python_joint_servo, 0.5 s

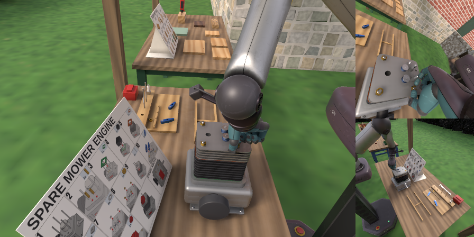R joints 29 57 56 114 120 -86 8, 375 2 215, 0 0 -100, -55 -84 0, 5, tips 18 32 106, 18 62 108, 7 43 73, -10 40 64, -21 39 59. Torso joints 785. Base. Camera 512 459 628, 3 -81 -59, -100 -6 3
arm.servo_j([0.499, 0.993, 0.977, 1.998, 2.086, -1.495, 0.133])
arm.gripper.move(0.005)
arm.move_thumb(0.018, 0.032, 0.106)
arm.move_index(0.018, 0.062, 0.108)
arm.move_middle(0.007, 0.043, 0.073)
arm.move_ring(-0.010, 0.040, 0.064)
arm.move_little(-0.021, 0.039, 0.059)
torso.move(0.785)
base.move(0.000, 0.000, 0.000)

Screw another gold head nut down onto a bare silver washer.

arm.servo_j([0.502, 0.993, 0.975, 1.985, 2.106, -1.499, 0.151])
arm.gripper.move(0.000)
arm.move_thumb(0.018, 0.037, 0.106)
arm.move_index(0.019, 0.056, 0.107)
arm.move_middle(0.007, 0.044, 0.074)
arm.move_ring(-0.010, 0.041, 0.066)
